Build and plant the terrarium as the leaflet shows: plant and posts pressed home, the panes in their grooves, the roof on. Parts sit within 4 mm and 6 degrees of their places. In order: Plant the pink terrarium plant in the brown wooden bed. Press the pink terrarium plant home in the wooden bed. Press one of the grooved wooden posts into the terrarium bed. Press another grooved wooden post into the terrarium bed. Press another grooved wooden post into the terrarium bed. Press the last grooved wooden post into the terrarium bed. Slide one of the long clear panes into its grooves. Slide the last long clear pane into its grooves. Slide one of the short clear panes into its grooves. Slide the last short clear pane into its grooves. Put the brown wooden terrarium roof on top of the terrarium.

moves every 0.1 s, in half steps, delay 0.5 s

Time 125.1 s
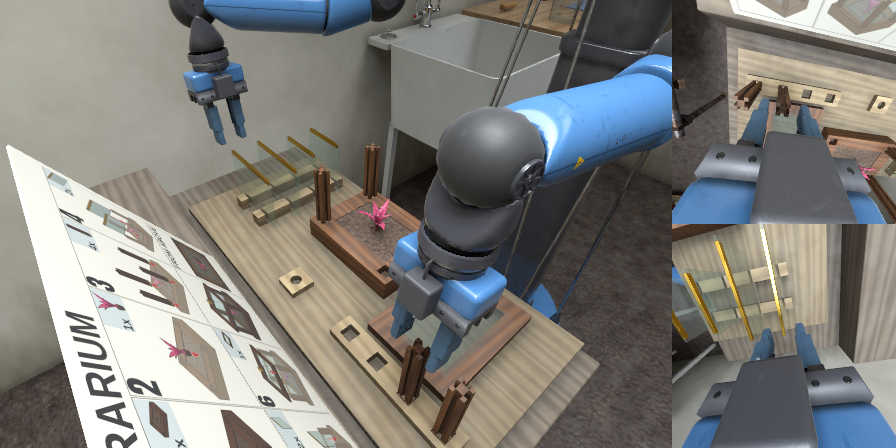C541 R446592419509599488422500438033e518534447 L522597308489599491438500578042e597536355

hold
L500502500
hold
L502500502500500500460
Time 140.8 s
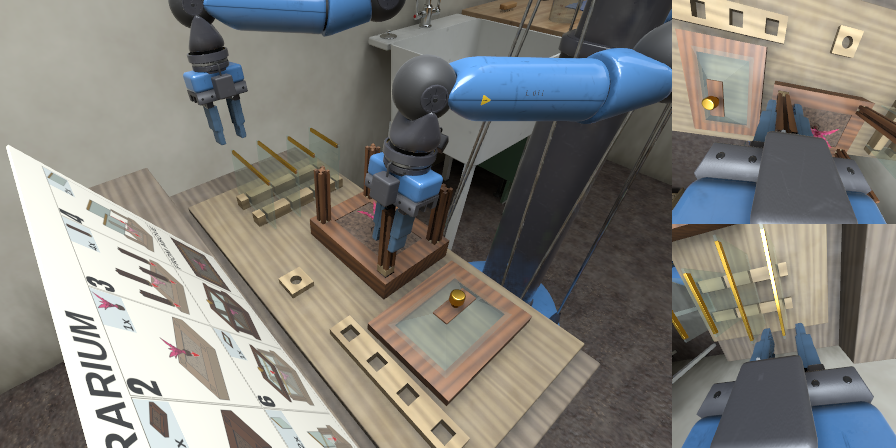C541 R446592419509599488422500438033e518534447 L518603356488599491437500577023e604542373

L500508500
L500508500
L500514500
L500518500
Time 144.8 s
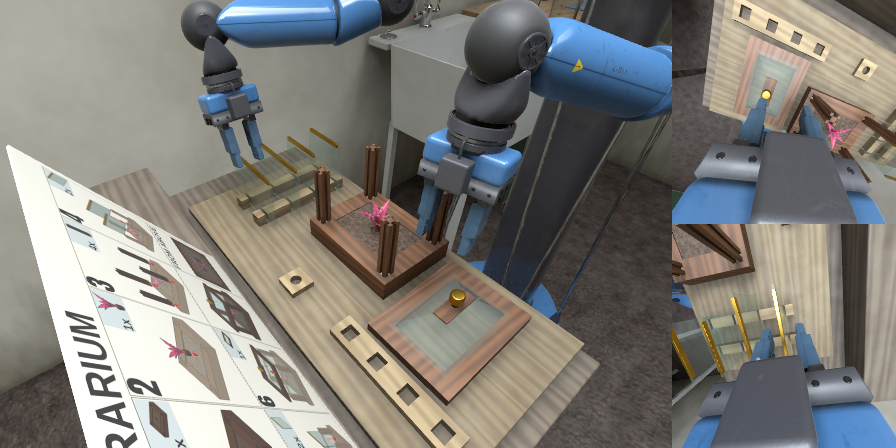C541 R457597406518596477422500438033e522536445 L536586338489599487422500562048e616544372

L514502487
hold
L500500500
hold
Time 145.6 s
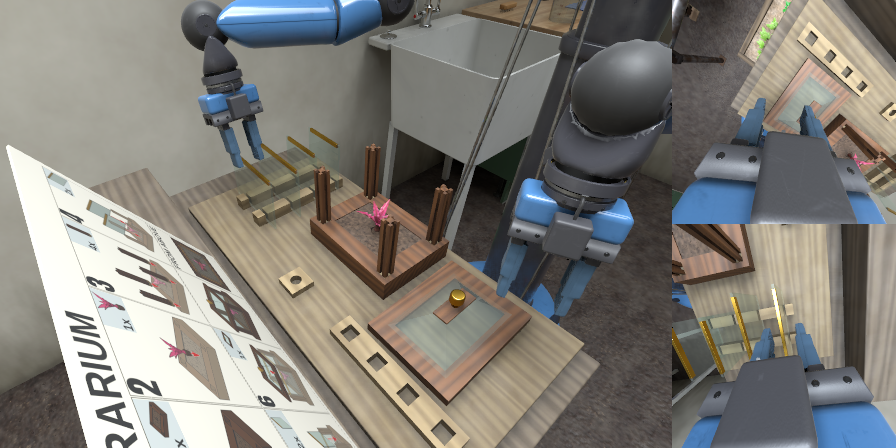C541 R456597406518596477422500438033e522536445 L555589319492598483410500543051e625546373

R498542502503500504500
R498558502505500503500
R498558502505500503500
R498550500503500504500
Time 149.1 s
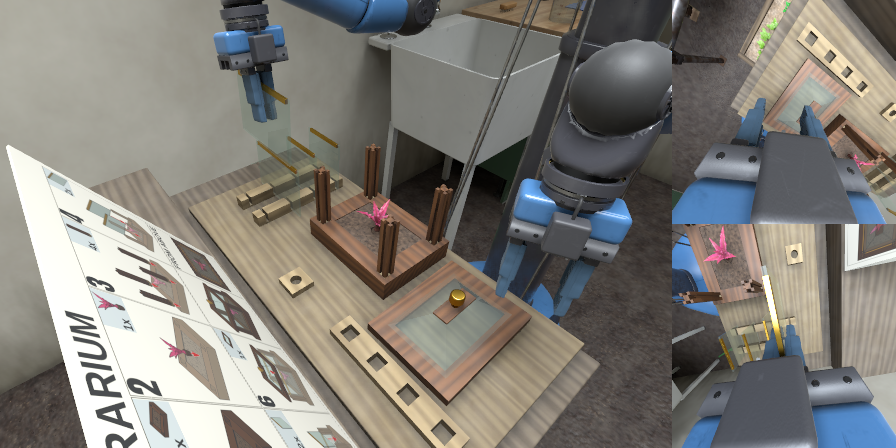C541 R472571395510597478422494437009e531540443 L555590319492598483410500543051e625546373

R568506452
R549512466501500496500
R527518483
R511522494
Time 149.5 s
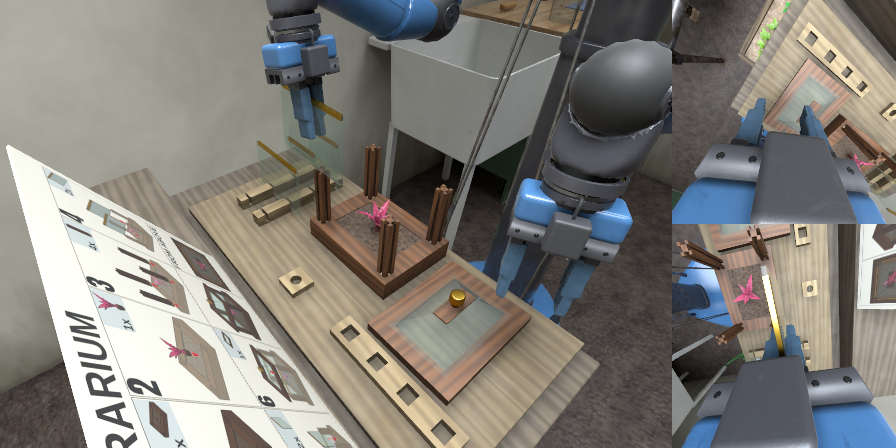C541 R492571381512597479422496437009e541542442 L555589319492598483410500543051e625546373

R504514499
hold
hold
R500500500
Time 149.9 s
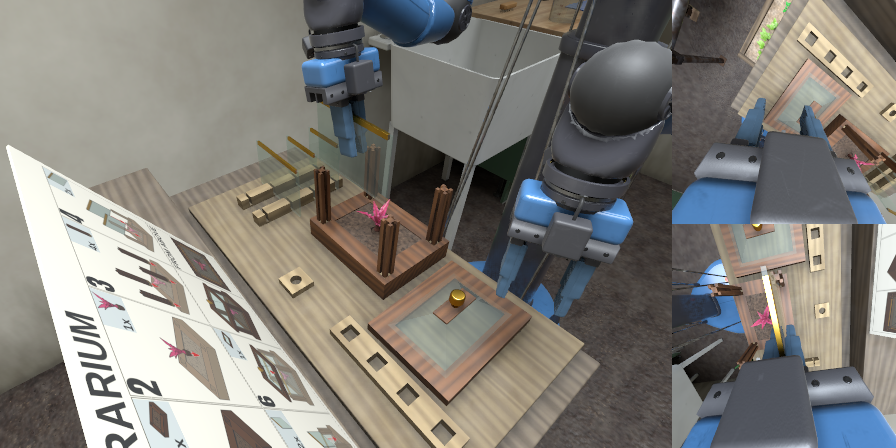C541 R506573372515597481422500437009e546543440 L555590319492598483410500543051e625546373

hold
R498502500
R498506500
R498508500
R500508500
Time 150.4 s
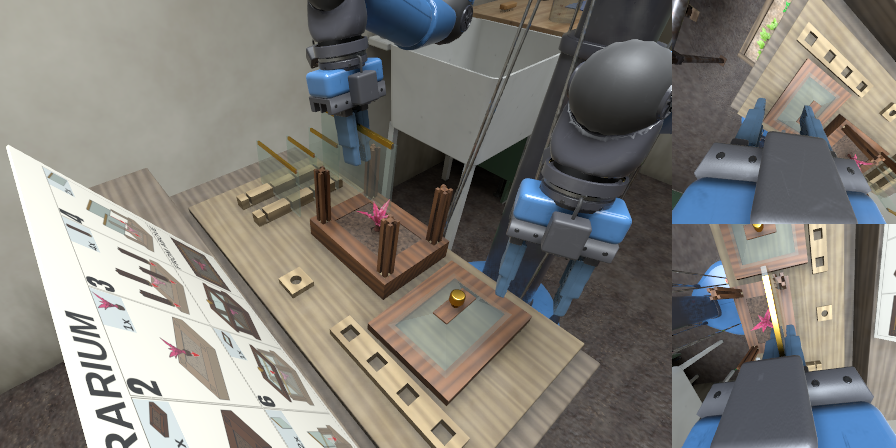C541 R507575372515597481422500438009e547543441 L555589319492598483410500543051e625546373

R500508500
R500508500
R500508500
R500506500
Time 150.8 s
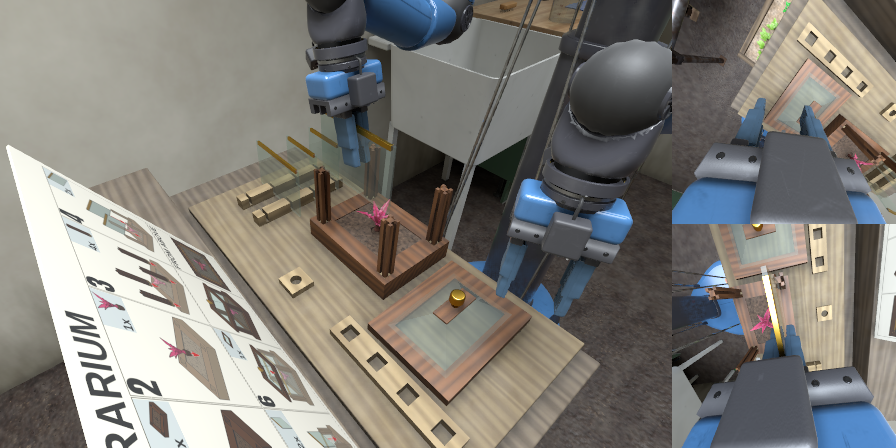C541 R506576371515597481422500438009e547543441 L555590319492598483410500543051e625546373

R500506500
R500508500
hold
hold
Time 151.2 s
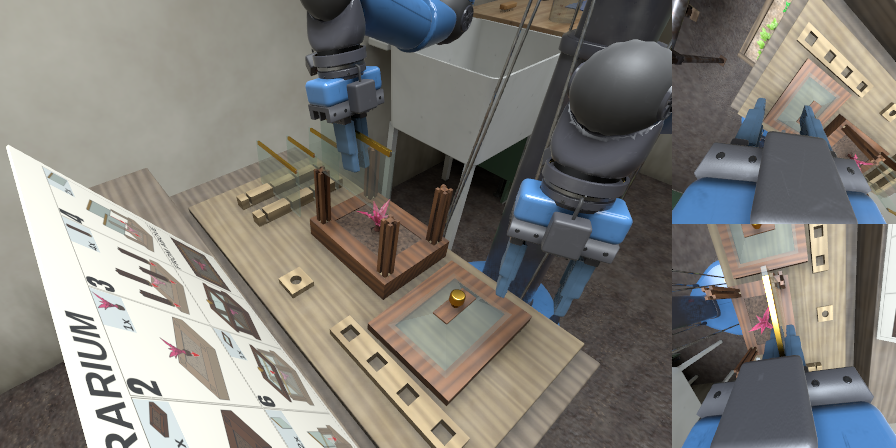C541 R506578371515597481422500438009e547543441 L555590319492598483410500543051e625546373

hold
R500510500
R500524500
R500540500498500500500
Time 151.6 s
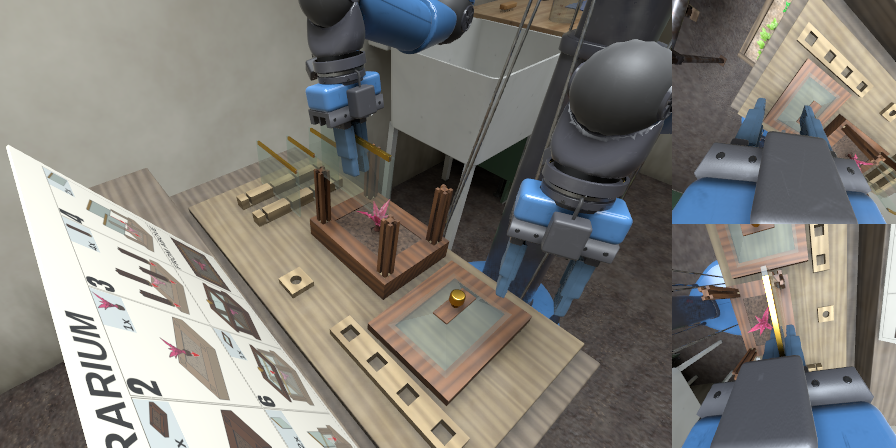C541 R506580371515597481422500437009e547543442 L555590319492598483410500543051e625546373

R500552500
R500558502
R500558502
R500556500
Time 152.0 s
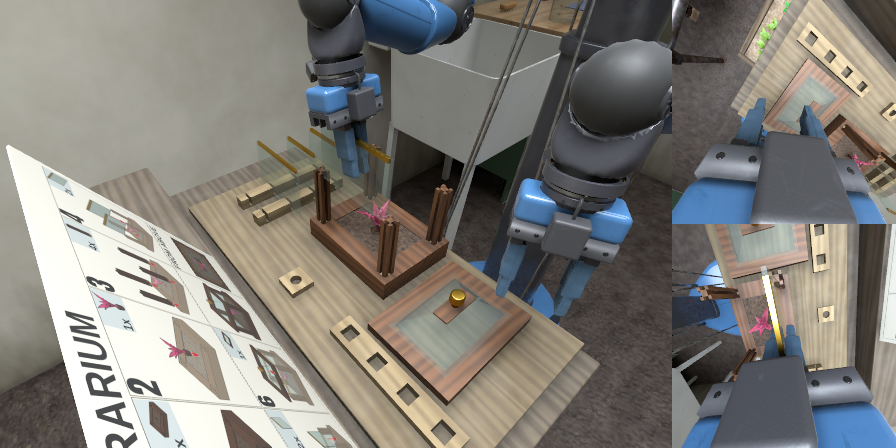C541 R506581371515597481422500438009e547543442 L555589319492598483410500543051e625546373

R500552500
R500540500
R500528500
R500516500
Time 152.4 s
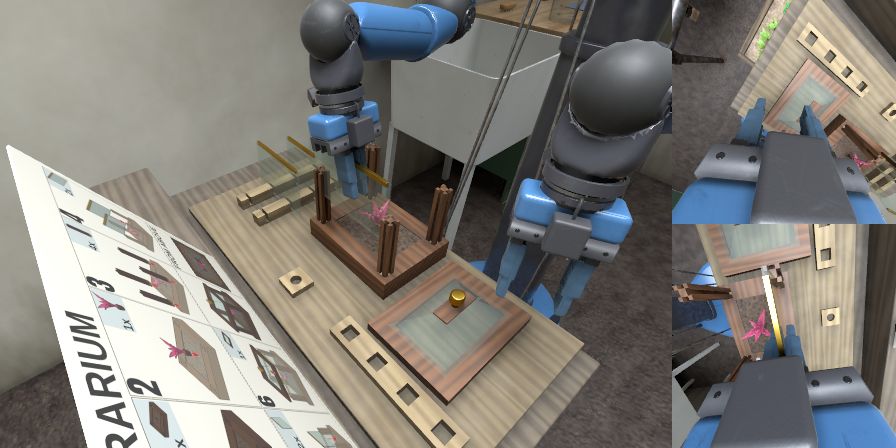C541 R506592371515597480422500437009e549544444 L555589319492598483410500543051e625546373

R500510500
hold
hold
R500502500500500500524
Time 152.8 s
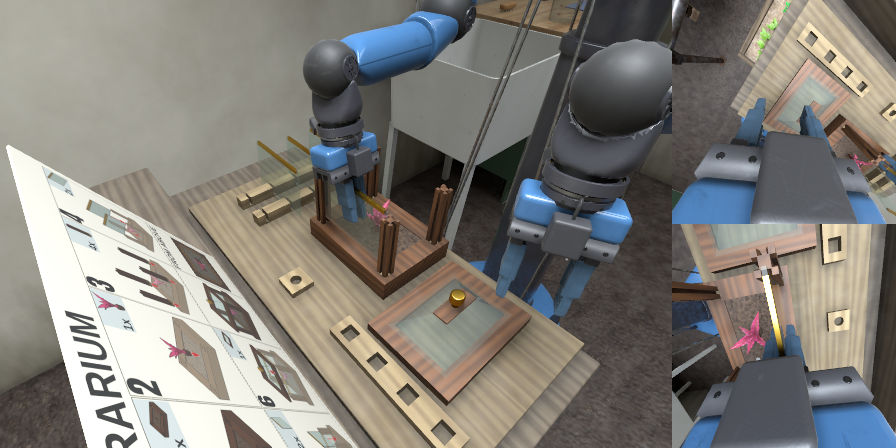C541 R506604371515597480422500437009e549544444 L555590319492598483410500543051e625546373

hold
hold
hold
hold
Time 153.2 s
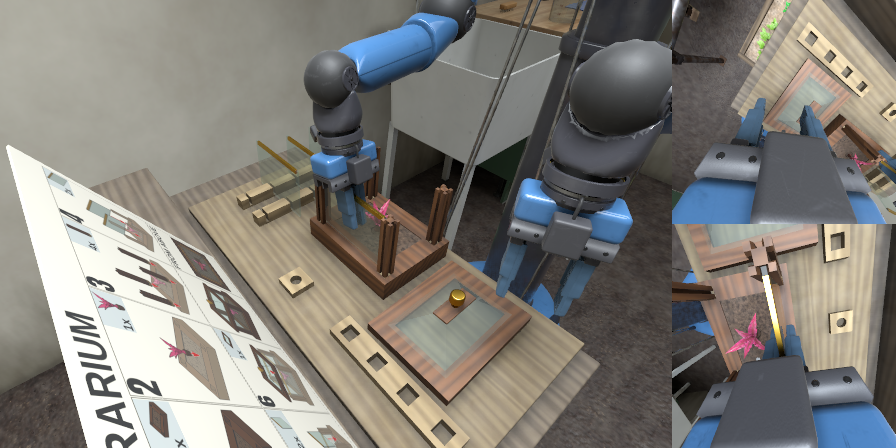C541 R506606371515597480422500438009e549544444 L555589319492598483410500543051e625546373

hold
hold
R502498502
hold
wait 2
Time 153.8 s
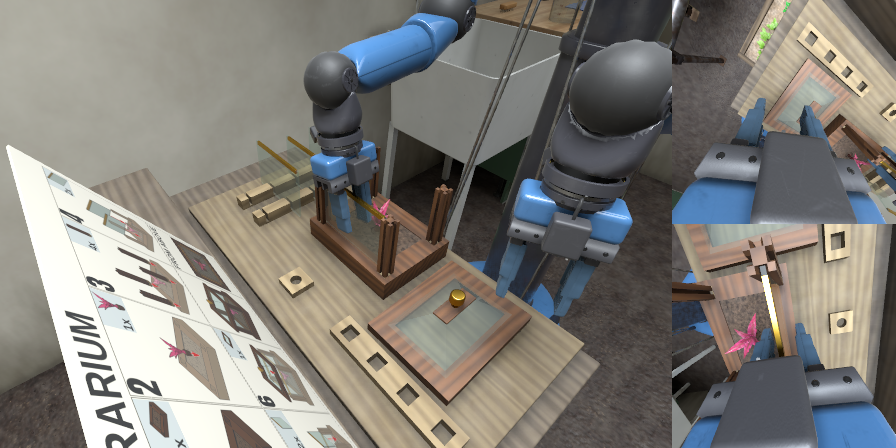C541 R506607371515597480422500438033e549544444 L555590319492598483410500543051e625546373

R500486500
R500468500
R500442500
R498420502
R488412512
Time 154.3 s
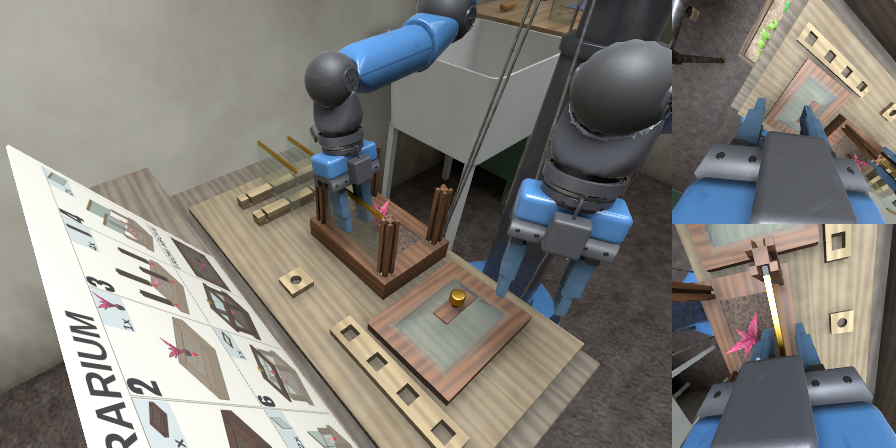C541 R506606372515597480422500438033e549544444 L555589319492598483410500543051e625546373

R475420527
R457454551500500498500
R440490570
R433510578499500496500
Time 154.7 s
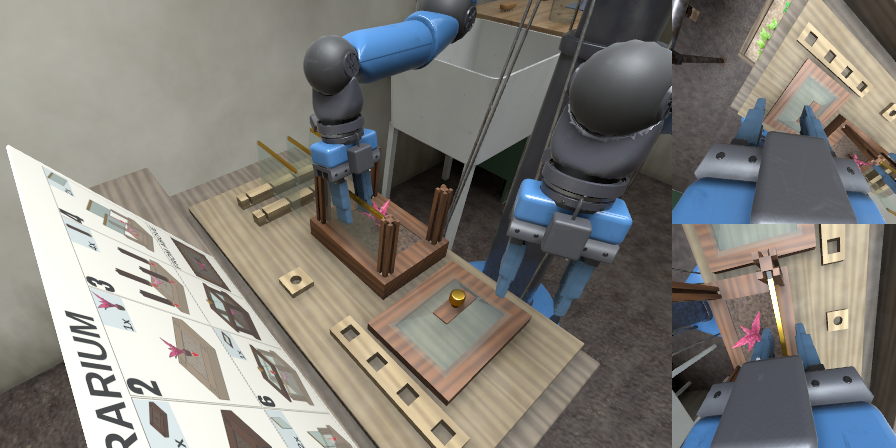C541 R506597372515597480422499438033e549544444 L555590319492598483410500543051e625546373

R432516580
R432520580498500498500
R433520578
R433520578
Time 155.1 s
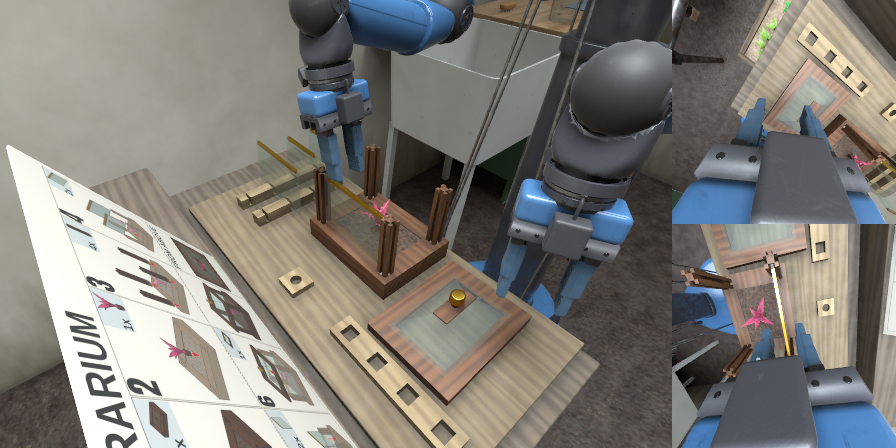C541 R499584380516597480422499438033e547544446 L555590319492598483410500543051e625546373

R435520575500500500500
R444524568
R454530556500500500500
R470532534500500500500
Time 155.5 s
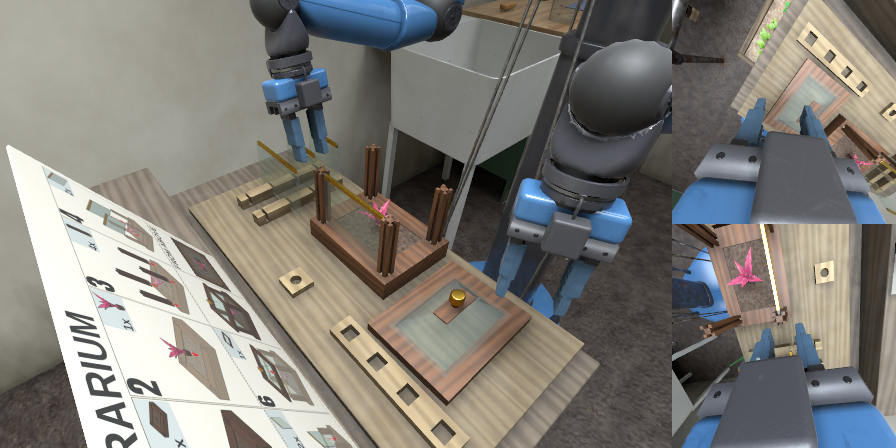C541 R486587395518596478422500438033e543544448 L555589319492598483410500543051e625546373

R487528515
R497516505
hold
hold
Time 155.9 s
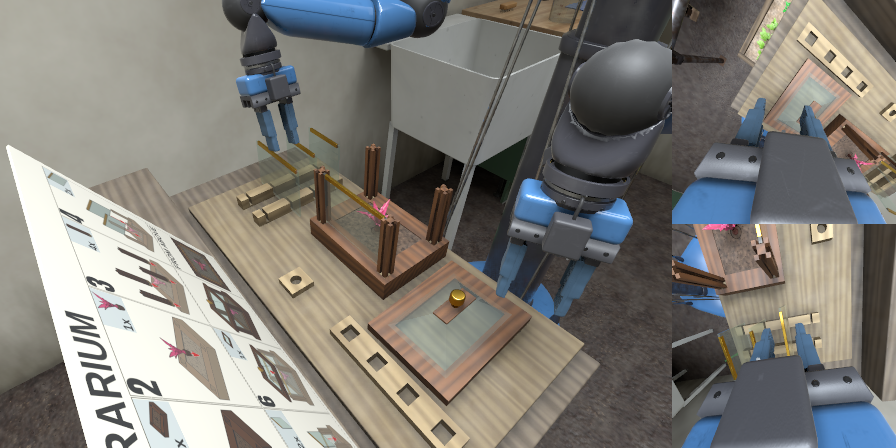C541 R472591411518596477422500438033e537542450 L555589319492598483410500543051e625546373

hold
R500510500
R500524500
R500542500
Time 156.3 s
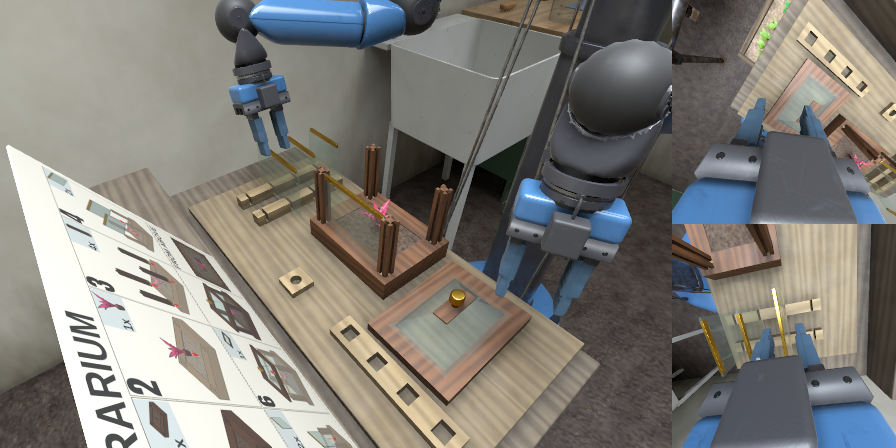C541 R468597416519596477422500438033e534542451 L555590319492598483410500543051e625546373

R500558500
R500558500
R498548500
R498536502
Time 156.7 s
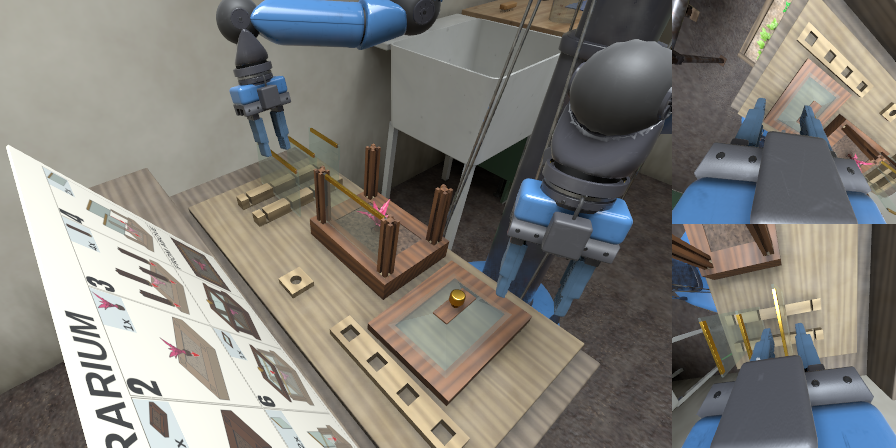C541 R468599415518596477422500438033e534542451 L555589319492598483410500543051e625546373

R500526502
R500512500
hold
hold
